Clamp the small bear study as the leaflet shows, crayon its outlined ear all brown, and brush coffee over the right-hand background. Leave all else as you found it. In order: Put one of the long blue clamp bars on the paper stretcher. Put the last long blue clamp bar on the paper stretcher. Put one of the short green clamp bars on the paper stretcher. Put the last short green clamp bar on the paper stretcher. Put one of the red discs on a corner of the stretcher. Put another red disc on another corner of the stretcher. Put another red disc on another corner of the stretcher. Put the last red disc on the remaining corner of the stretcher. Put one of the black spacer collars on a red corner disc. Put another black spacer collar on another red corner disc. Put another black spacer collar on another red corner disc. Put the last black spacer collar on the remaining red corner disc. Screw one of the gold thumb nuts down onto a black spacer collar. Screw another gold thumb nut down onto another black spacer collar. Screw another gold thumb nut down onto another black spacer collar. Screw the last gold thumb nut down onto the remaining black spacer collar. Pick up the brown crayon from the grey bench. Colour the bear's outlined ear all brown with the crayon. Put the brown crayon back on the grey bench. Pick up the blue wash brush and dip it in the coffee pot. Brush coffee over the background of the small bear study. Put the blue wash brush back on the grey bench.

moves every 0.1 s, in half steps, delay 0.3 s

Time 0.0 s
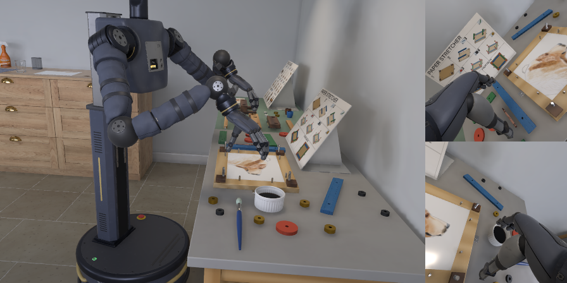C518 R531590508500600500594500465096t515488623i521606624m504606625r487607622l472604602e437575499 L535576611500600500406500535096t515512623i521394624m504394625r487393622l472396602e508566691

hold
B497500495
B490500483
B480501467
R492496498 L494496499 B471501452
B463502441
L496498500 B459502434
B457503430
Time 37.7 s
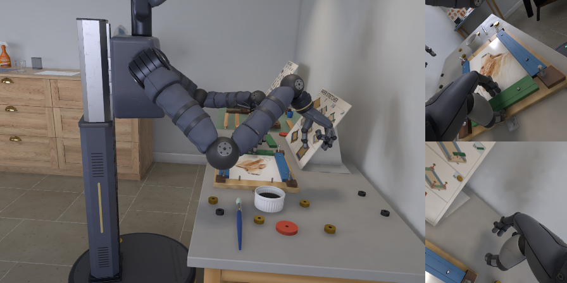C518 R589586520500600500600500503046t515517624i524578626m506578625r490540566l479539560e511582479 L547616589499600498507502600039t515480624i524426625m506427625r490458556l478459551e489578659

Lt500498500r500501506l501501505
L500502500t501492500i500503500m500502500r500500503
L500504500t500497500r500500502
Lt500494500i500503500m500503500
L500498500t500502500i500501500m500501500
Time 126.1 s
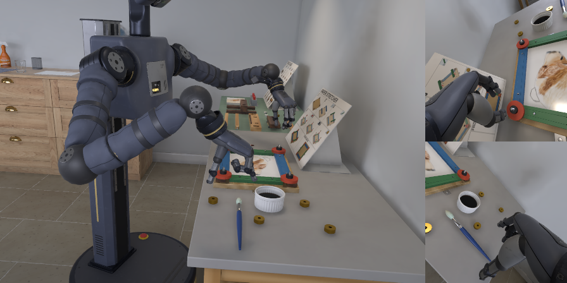C518 R517586447500600500598500522070t515488623i516602625m506543575r490541566l478539560e426578439 L573587586500600500446500584034t515478624i524429625m507429625r490460566l478461560e516556669

R621538507498514499500t500512500i500493499
R621540507499516497500t500512500i500488500
R620540506499516497500i500488500
R620542506498516499500t500502500i500497500l501500499
R619546508498516499500t500497500i500499500l501500500
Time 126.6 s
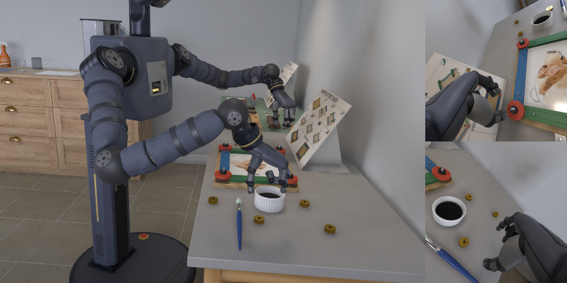C518 R542594449499600500599501512043t515508625i515588625m506544574r490541566l478539560e447580445 L573587586500600500446500584034t515478624i524429625m507429625r490460566l478461560e516556669

R617550507499514497500t500498500i500498500
R596550506498512496500t500504499i501493499m500500499r500500499l500500499
R570546504498510496500t500504500i500498500m500499500r500499500l499500500
R538532502t500505500i500496500l500500499
R514514499t500500501i500502500m500500501l500500501
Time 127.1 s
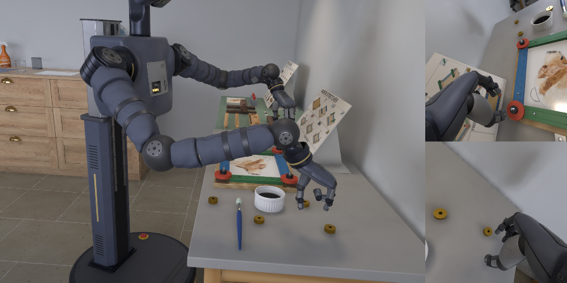C518 R574606451499600501600501498032t515514625i515578625m506544574r490541566l479539560e473574459 L573587586500600500446500584034t515478624i524429625m507429625r490460566l478461560e516556669

Rt500499500
Ri500502500
hold
hold
R501516498
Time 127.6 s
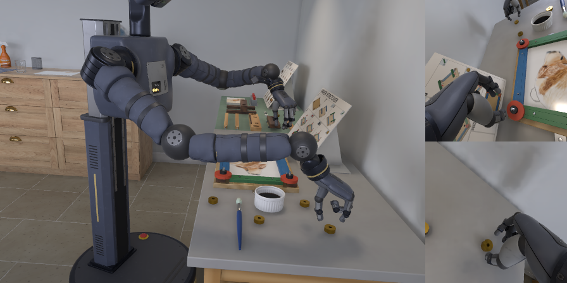C518 R584613451500600500600500494026t515518625i515575625m506543574r490540566l478539560e481570465 L573587586500600500446500584034t515478624i524429625m507429625r490460566l478461560e516556669

R501532498
R502538501
R500532500
R500520500499502502500
hold
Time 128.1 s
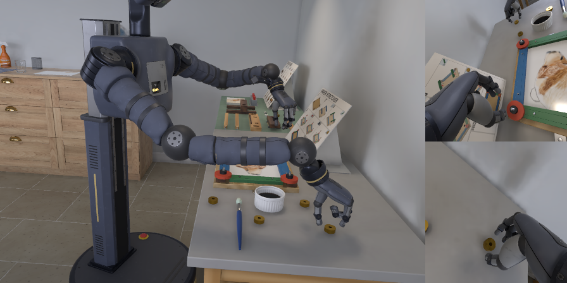C518 R584618451500600500600500494028t515517624i515576625m506544575r490540566l478539560e482571466 L573587586500600500446500584034t515478624i524429625m507429625r490460566l478461560e516556669

R500500500500500500500
hold
hold
hold
hold
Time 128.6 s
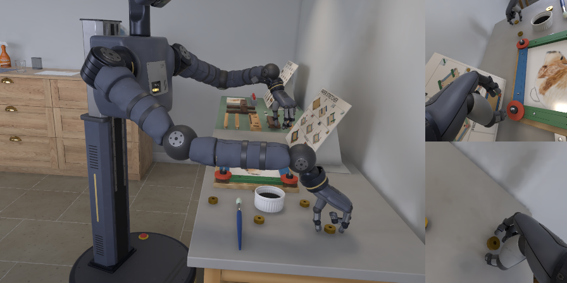C518 R584621451500600500600500493028t515517624i515576625m506544575r490540566l478539560e482571467 L573587586500600500446500584034t515478624i524429625m507429625r490460566l478461560e516556669

hold
R498498499
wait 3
Rt500506500i500496500
hold
Ri500496500
Rt500505500i500496500
Rt500504500i500496500
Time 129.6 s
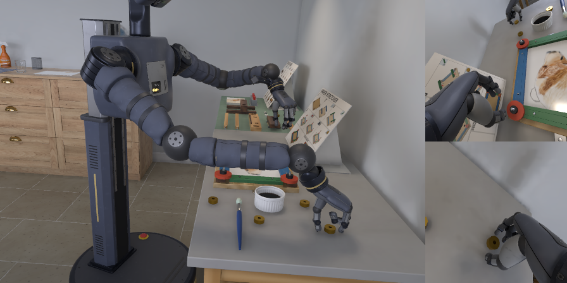C518 R584621451500600500600500493026t515518625i515575625m506544575r490540566l478539560e482571467 L573587586500600500446500584034t515478624i524429625m507429625r490460566l478461560e516556669

Rt500504500i500496500
Rt500505500i500496500
Rt500505500i500496500
Rt500502499i500498499
Rt501507498i501493498m500500498r500501498l501500499
